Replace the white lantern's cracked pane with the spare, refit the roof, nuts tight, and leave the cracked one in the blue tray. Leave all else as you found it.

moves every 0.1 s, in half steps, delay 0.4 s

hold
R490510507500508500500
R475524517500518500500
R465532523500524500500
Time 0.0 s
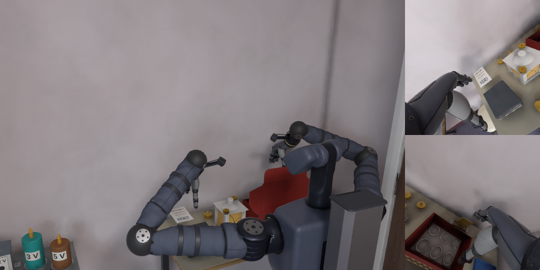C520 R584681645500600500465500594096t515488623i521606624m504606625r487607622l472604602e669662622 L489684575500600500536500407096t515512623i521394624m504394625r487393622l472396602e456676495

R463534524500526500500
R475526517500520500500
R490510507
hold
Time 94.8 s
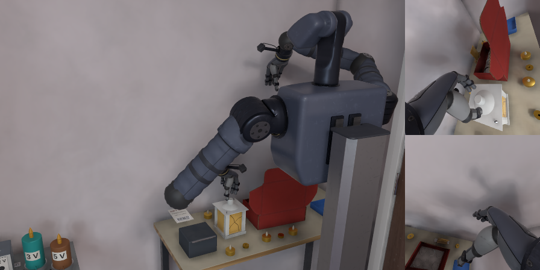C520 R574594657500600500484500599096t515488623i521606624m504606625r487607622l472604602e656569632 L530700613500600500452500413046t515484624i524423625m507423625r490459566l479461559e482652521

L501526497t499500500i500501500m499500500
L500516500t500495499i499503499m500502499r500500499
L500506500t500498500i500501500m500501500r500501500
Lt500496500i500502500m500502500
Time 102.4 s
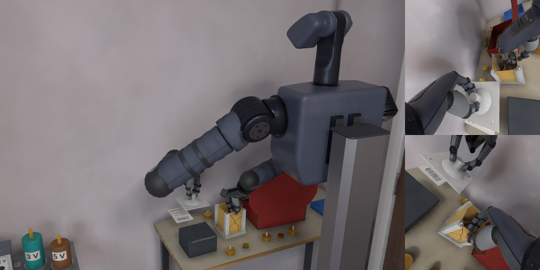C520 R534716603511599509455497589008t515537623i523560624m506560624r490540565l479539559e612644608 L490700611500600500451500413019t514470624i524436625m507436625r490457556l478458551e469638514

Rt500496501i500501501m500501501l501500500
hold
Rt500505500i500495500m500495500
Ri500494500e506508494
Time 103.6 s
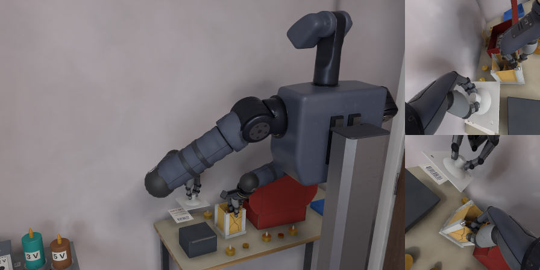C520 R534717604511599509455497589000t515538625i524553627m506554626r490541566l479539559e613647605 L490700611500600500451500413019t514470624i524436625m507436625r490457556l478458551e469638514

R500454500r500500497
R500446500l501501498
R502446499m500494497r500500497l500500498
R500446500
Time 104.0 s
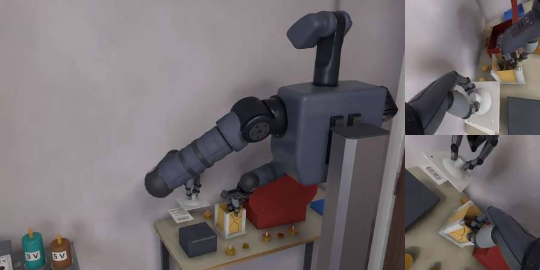C520 R534714603511599509455497589000t515540624i524553626m506553625r490540563l479539556e614647606 L490700611500600500451500413019t515470624i524436625m507436625r490457556l478458551e469638514

R500444500r500501497l500500498e497480517
R500444500e494478516
R500446500e494482513
R502452499r499501499l500501499e494484513
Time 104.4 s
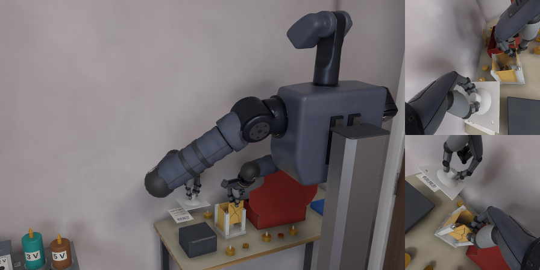C520 R534703604511599509455496589000t515540624i524553626m506553625r490540559l479540554e614644610 L490700611500600500451500413019t515470624i524436625m507436625r490457556l478458551e469638514

R500462500
R500482500
Rr500501499l500501499
hold
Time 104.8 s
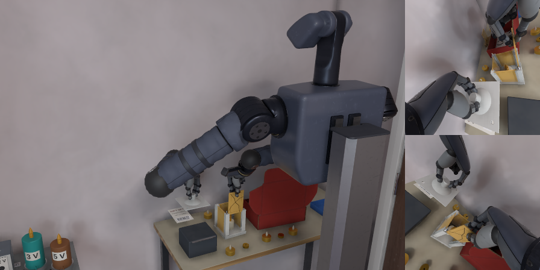C520 R534691603511599509455496589000t515539624i524553626m506553625r490541557l479540552e613640613 L490700611500600500451500413019t515470624i524436625m507436625r490457556l478458551e469638514

hold
R498474501
R497450509500502500500
R501454545496506498500
R513474580492508496500
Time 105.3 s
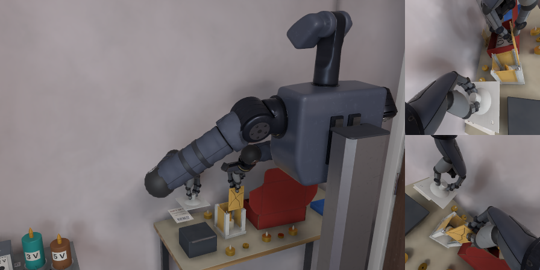C520 R534689603511599509455497589000t515539624i524553626m506553625r490542556l478542551e613639613 L490700611500600500451500413019t515470624i524436625m507436625r490457556l478458551e469638514

R544484595491512497500e554474538
R574486593493514497500e577478540
R590484589494518499500e587482533
R593484582494520499500e589482525
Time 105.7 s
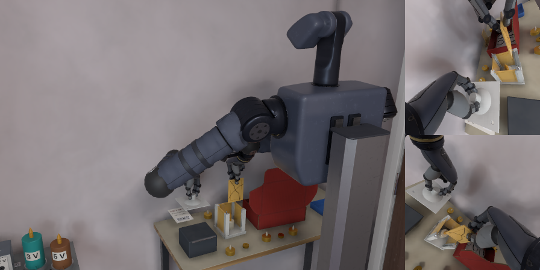C520 R535681612513599506458500591000t515539624i524553626m506553625r490542556l478542551e615635617 L490700611500600500451500413019t515470624i524436625m507436625r490457556l478458551e469638514

R593486582496522498500e587480519
R592488583496524498500e581482513
R592490583494526499500e576482509
R592492583494528499500e571480506
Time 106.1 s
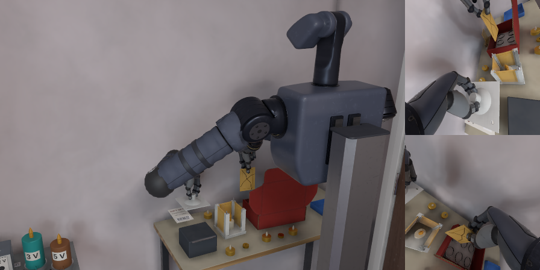C520 R553677631514599499470505595000t515540624i524553626m506553625r490542556l478542551e633630625 L490700611500600500451500413019t515470624i524436625m507436625r490457556l478458551e469638514

R592494580494530499500e565482500
R589496575494528499500e557482498
R570498559496522498500
R548498543499516498500 Lt502490498m499505498
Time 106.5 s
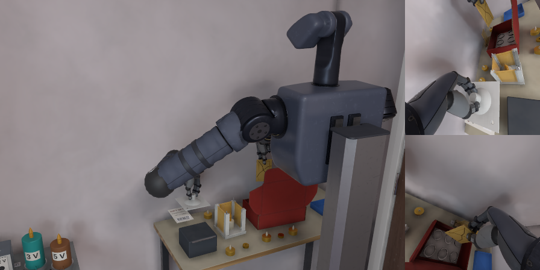C520 R573675649514599493489509599000t515540624i524553626m506553625r490542556l478542551e650626627 L490700611500600500451500413019t515470624i524436625m507436625r490457556l478458551e469638514

R523500521500508500500
R509500506
hold
hold
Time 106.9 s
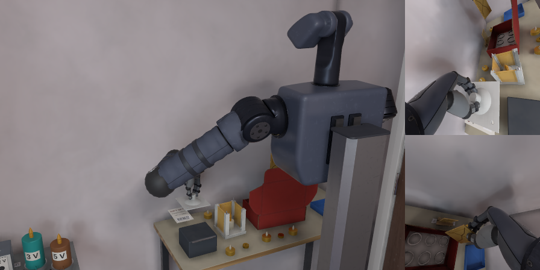C520 R588675662513598487506512599000t515540624i524553626m506553625r490542556l478542551e660623626 L490700611500600500451500413019t515470624i524436625m506436625r490457556l478458551e469638514

hold
Re495526489
Re488554474
R499502498e484566465
R500500500e480564463
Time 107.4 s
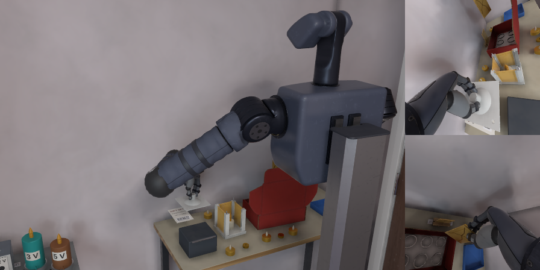C520 R589675663513598487507512599000t515540624i524553626m506553625r490542556l478542551e661623626 L490700611500600500451500413019t515470624i523436625m506436625r490457556l478458551e469638514

Re474562462
Re471560460
Re467556457
Re460554455
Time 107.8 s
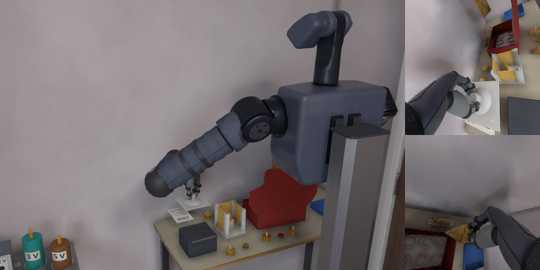C520 R589675663513598487507512599000t515540624i524553626m506553625r490542556l478542551e658636619 L490700611500600500451500413019t515470624i523436625m506436625r490457556l478458551e469638514

Re456550452
Re452546453
Re447542453
Re454530461 Lt500490497i500506498m500504499
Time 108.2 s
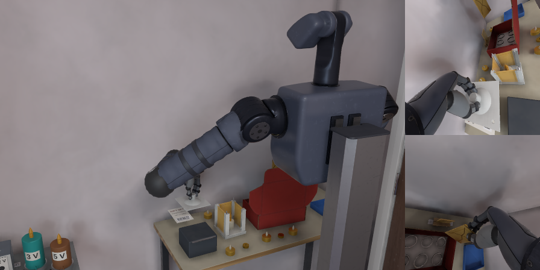C520 R589675663513598487507512599000t515540624i524553626m506553625r490542556l478542551e650648610 L490700611500600500451500413019t515470624i523436625m506436625r490457556l478458551e469638514

hold
hold
hold
R519512504497514499500
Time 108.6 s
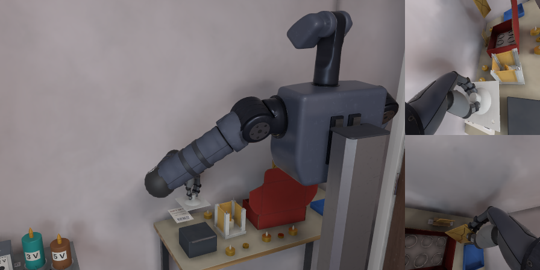C520 R589675663513598487507512599000t515540624i524553626m506553625r490542556l478542551e640657600 L490700611500600500451500413019t515470624i524436625m506436625r490457556l478458551e469638514

R540526507494528502500
R563540508489540502500
R582550511488548503500
R594556507487552506500
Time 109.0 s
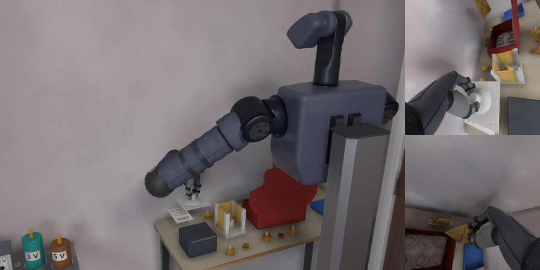C520 R591676663513598486511513599000t515540624i524553626m506553625r490542556l478542551e640657600 L490700611500600500451500413019t514470624i524437625m506436625r490457556l478458551e469638514

R599558501487552506500
R600558491487554506500
R596558482490554507500
R594554476491554508500
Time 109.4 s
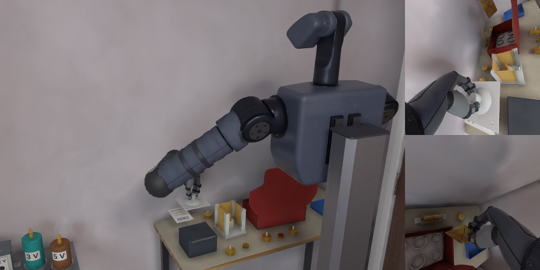C520 R607686665503597475542522588000t515540624i524553626m506553625r490542556l478542551e643660596 L490700611500600500451500413019t514470624i524437625m506436625r490457556l478458551e469638514

R599548472491552508500
R606544472494546509500
R603542474494540509500
R577546482497526507500
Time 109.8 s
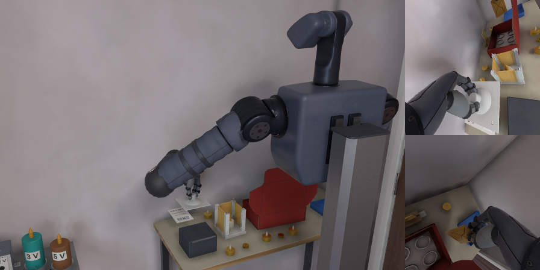C520 R627698661485594469572532562000t515540624i524553626m506553625r490542556l478542551e649663588 L490700611500600500451500413019t514470624i524437625m506436625r490457556l478458551e469638514

R544548490498514504500
R517530496
R502510499 Lt502490498
hold
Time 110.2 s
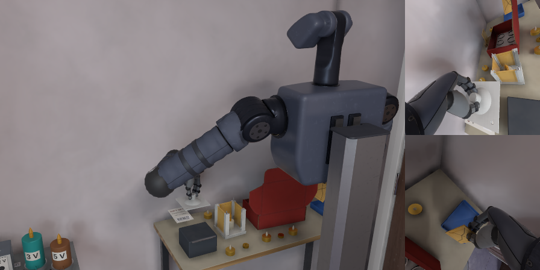C520 R647708656470591472584540538000t515540624i524553626m506553625r490542556l478542551e655665581 L490700611500600500451500413019t514470624i524437625m506436625r490457556l478458551e469638514

hold
hold
R498512501499496498500
R495524503499492498500
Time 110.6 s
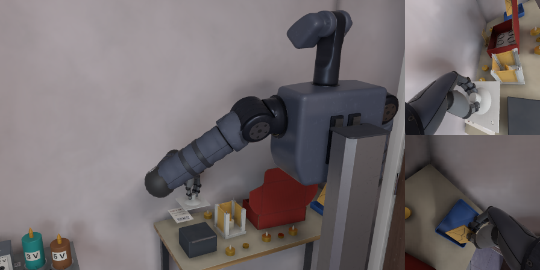C520 R649712655469591472584540535000t515540624i524553626m506553625r490542556l478542551e656665580 L490700611500600500451500413019t515470624i524437625m506436625r490457556l478458551e469638514

R495530503499494498500
R497532502
R499532498500498500500e504500499
R501526497
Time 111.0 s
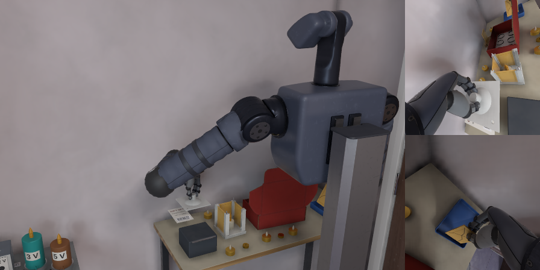C520 R649715656470591470584540538000t515540624i524553626m506553625r490542556l478542551e656665581 L490700611500600500451500413019t515470624i524437625m506436625r490457556l478458551e469638514

R502516499
hold
hold
hold
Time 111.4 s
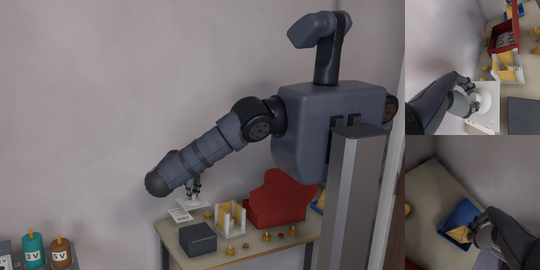C520 R648721656471591469583540539000t515540624i524553626m506553625r490542556l478542551e656665581 L490700611500600500451500413019t515470624i524437625m506436625r490457556l478458551e469638514

hold
Rt502510497i499495498m500496498
R503500501t500503499i500498499m500498499
R506504501505502504500t500499500i500501500m500501500
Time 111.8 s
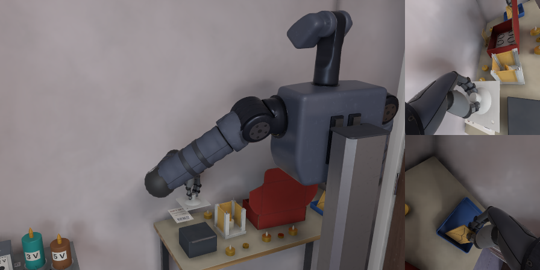C520 R648722656471591469583540539000t515540624i524553626m506553625r490542556l478542551e656665581 L490700611500600500451500413019t515470624i524437625m506436625r490457556l478458551e469638514

R509510503507504507500t500498500i500502500m500502500
R514514503510506508500t500497500i500503500m500503500
R515516504512506507500t500496500i499504500m500504500
R515520504511506502500t500488500i499513500m500512500r500500503l500498504
R515522504511504498500t500489500i500513500m500513500r500499504l500499503
R515524504509502496500r500498507l501498506
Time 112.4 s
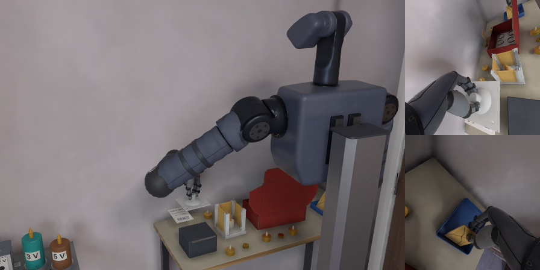C520 R649724656467591473582541539003t515537624i524555626m506555626r490542556l478542551e657666579 L490700611500600500451500413019t515470624i524437625m506436625r490457556l478458551e469638514

R513524506508502494500r500500504
R511524505507502493500r500501503l500500503
R509524503506500491500t500499500r500500502l500500502
R509524503506500487500
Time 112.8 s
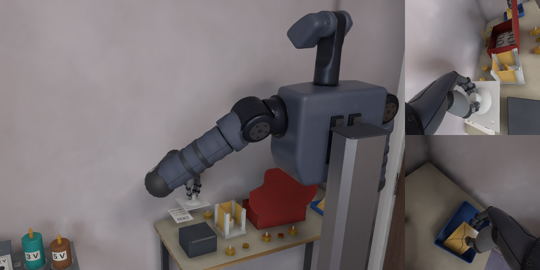C520 R653728658466592482584539539026t515526624i523567626m506568625r490542559l478540554e657667576 L490700611500600500451500413019t515470624i524437625m506436625r490457556l478458551e469638514

R509522503507500486500
R507516503507500486500r500499501l501500501
R504512502506500487500
R501508502504500492500r500499501
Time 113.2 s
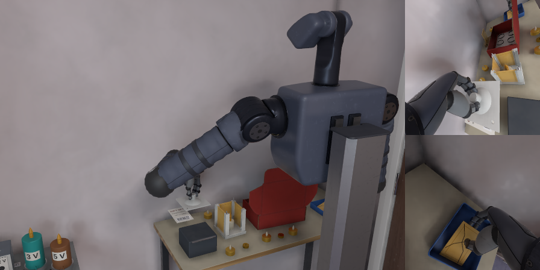C520 R655733659471595486586532540030t515525624i524569626m506570626r490541564l478539558e657667575 L490700611500600500451500413019t515470624i524437625m506436625r490457556l478458551e469638514

Rr500500501
hold
hold
R502474499t500504500i500493500m500495500
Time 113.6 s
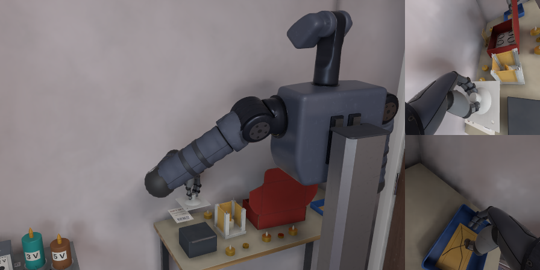C520 R657737660481598491588521542030t515524624i524569626m506570626r490540565l479539559e656667575 L490700611500600500451500413019t515470624i524437625m506436625r490457556l478458551e469638514

R500448500
R496430501t500504500m500494499
R484426498499496498500t500499500m500499499
R451424502499486496500t500504499i500497499m500498499r500500499l500500499
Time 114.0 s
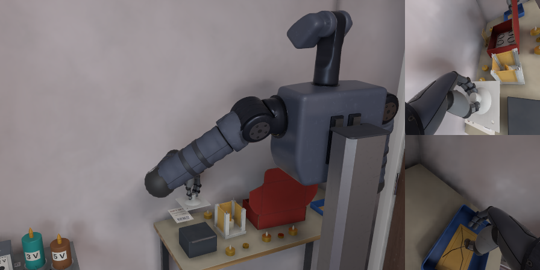C520 R657737660481598491588521542030t515524624i524569626m506569626r490540566l479539560e656667574 L490700611500600500451500413019t515470624i524437625m506436625r490457556l478458551e469638514

R414426504498474494500t500502500i500500499m500499500r499500500l500499500e486500514
R389432507497464492500i500499499m500499500r500500499l500499500e477498523
R382440507499458491500t501506498i499498499m500498499r500500498l500500498e470496527
R379448509500454493500t501511497i499495499m500495498r500500497l501500497
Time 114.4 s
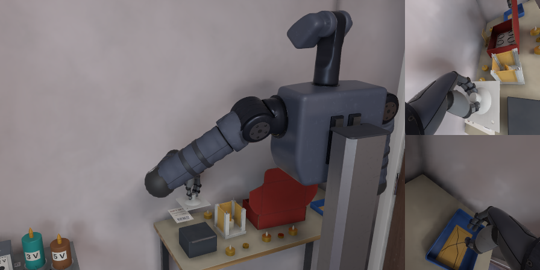C520 R654722660482598491588520544021t515528624i524562626m506564625r490540566l479539560e656667573 L490700611500600500451500413019t515470624i524437625m506436625r490457556l478458551e469638514

R379450513500452493500r500500497 Li498506498
R379452516501456494500r500500497l501501497e471484550
R376458516501458494500t499492503i501505502m500504503r500500502l500500502e471480558
R376468520503456493500m500505502r500500502l500500502e470474563
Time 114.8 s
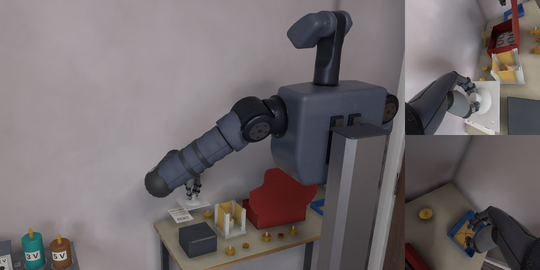C520 R631708661492599487573515566013t516533623i523560624m506562624r490540564l479539558e650667579 L490700611500600500451500413019t515470624i524437625m506436625r490457556l478458551e469638514

R379478523504452492500i501505501e466470561
R402488527506438494500m500501500r500500502l500500502
R426500526504424495500
R452508525505416497500e523490516
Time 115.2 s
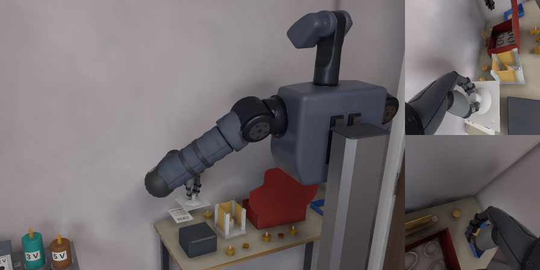C520 R605698664502599486548511587010t516536623i523560625m506561625r490540563l479539557e643663591 L490700611500600500451500413019t515471624i523437625m506436625r490457556l478458551e469638514

R470512523506416498500
R483510518506432501500
R492508513504452502500
R497504507501474502500
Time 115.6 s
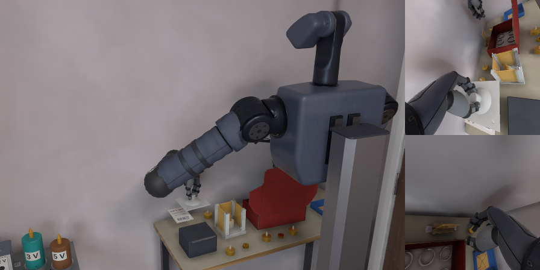C520 R585696670513599493501506600017t515531625i524563625m506563625r490540566l479539559e642658599 L490700611500600500451500413019t515471624i523437625m506436625r490457556l478458551e469638514

R499502503501490502500
hold
hold
hold
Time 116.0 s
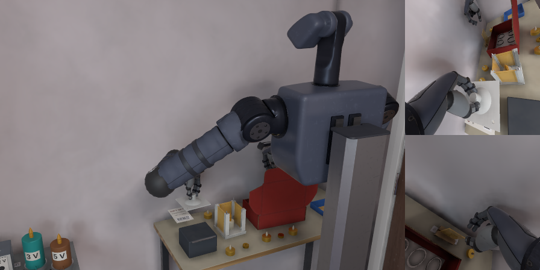C520 R581698674515599503458504591017t515531625i524563625m506563625r490540566l479539560e648656601 L490700611500600500451500413019t515471624i523437625m506436625r490457556l478458551e469638514

Re517484518
Re532468537
Re534458544
R500500500498500501500e529456543
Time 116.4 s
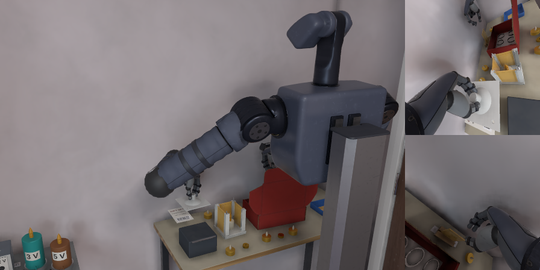C520 R581698674514599504456503590017t515531625i524563625m506563625r490540566l479539560e648656601 L490700611500600500451500413019t515471624i523437625m506436625r490457556l478458551e469638514

Re525454541
Re521454539
Re517452539 Lt500489497i499506499m501504498
Re513450537
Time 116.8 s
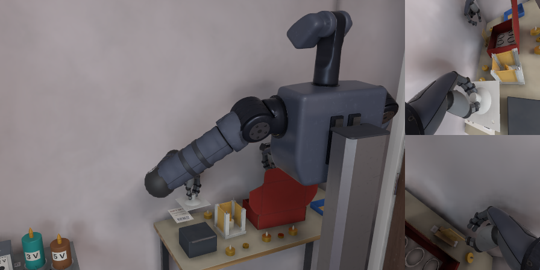C520 R581698674514599504456503590017t515531625i524563625m506563625r490540566l479539560e655648609 L490700611500600500451500413019t515471624i523437625m506436625r490457556l478458551e469638514

Re509450535
Re505450533
Re502450532
Re498448530
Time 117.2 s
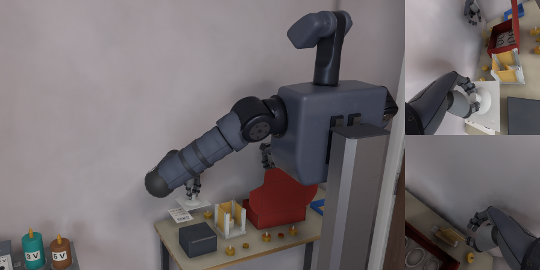C520 R581698674514599503456503590017t515531625i524563625m506563625r490540566l479539560e658638618 L490700611500600500451500413019t515470624i523436625m506436625r490457556l478458551e469638514

Re494448528
Re494460521
hold
hold
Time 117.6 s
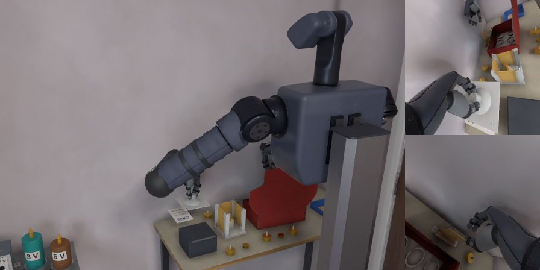C520 R581699674514599503456503590017t515531625i524563625m506563625r490540566l479539560e659627625 L490700611500600500451500413019t514470624i523437625m507436625r490457556l478458551e469638514

hold
R502516499500502500500
R500534500500504500500
R500546500 Lt502490497i499506498m499505498
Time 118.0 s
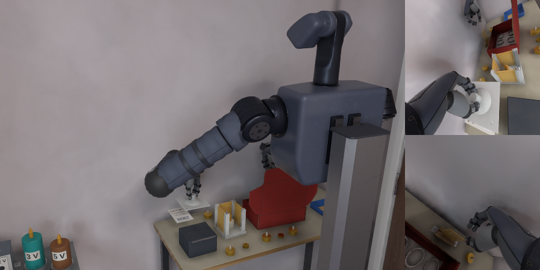C520 R581698674514599503456503590017t515531625i524563625m506563625r490540566l479539560e658622627 L490700611500600500451500413019t514470624i523437625m507436625r490457556l478458551e469638514

R498548501500502500500
R500550500
R499550498e481520493
R502546499
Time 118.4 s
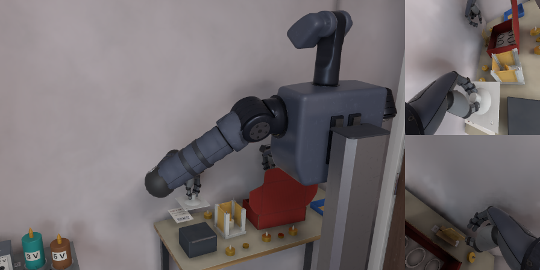C520 R581703674514599503458504590017t515531625i524563625m506563625r490540566l479539560e656625626 L490700611500600500451500413019t514470624i523437625m507436625r490457556l478458551e469638514

R500538500
R500522500
hold
hold
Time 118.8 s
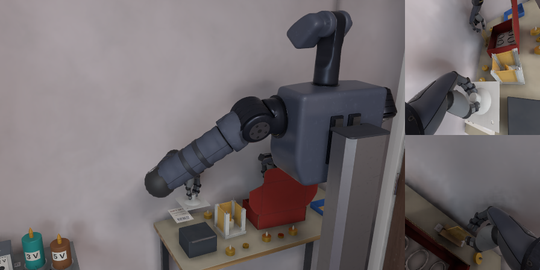C520 R581714675514599502458504591017t515531625i524563625m506563625r490540566l479539560e652630624 L490700611500600500451500413019t515471624i523437625m506436625r490457556l478458551e469638514

hold
Rt500506500i500495500m500496500
hold
Rt500506500i500495500m500495500
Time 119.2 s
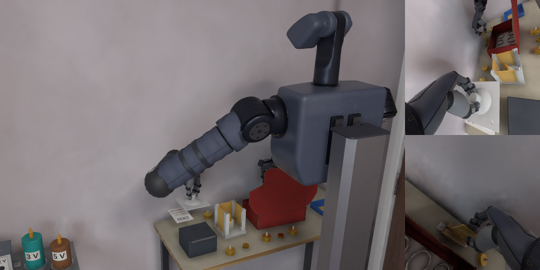C520 R581718675514599502458504591017t515531625i524563625m506563625r490540566l479539560e651631624 L490700611500600500451500413019t515471624i523437625m506436625r490457556l478458551e469638514

Rt500505500i500495500m500495500
Rt500505500i500495500m500495500
Rt500505500i500494500m500495500
Rt500501500i500499500m500495500
R500498500t500506498i499497499m500499499
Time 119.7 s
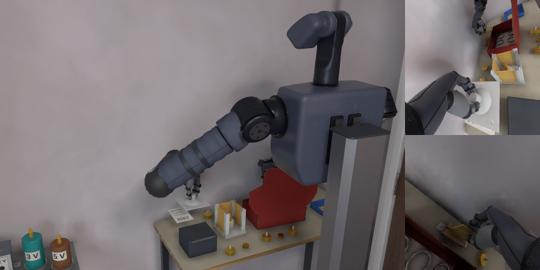C520 R581718675514599502458504591006t515537625i524558626m506558625r490540566l479539560e651631624 L490700611500600500451500413019t515471624i523437625m506436625r490457556l478458551e469638514

R500484500t501512496i498496498m500498498r500501498l500501498
R500468500t501516494i498494497m499496497r500500497l501500497
R502458499i498493497m499494497r500500497l501500497
R502460499r500500497l501501497
